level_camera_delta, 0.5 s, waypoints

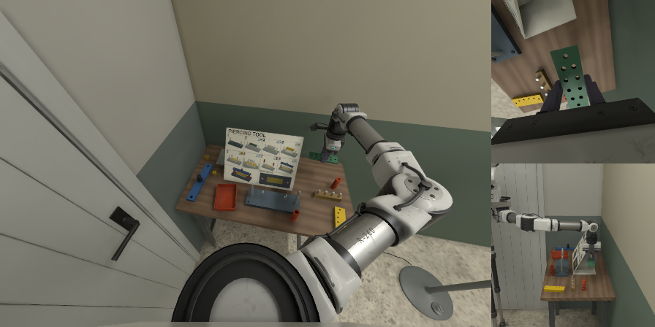R 353 548 523, 1 100 1, 29 -1 96, 41. Base. Head 0 49. Camera 703, 0 75 66, 100 0 0

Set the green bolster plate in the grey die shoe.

R418491407499494501490
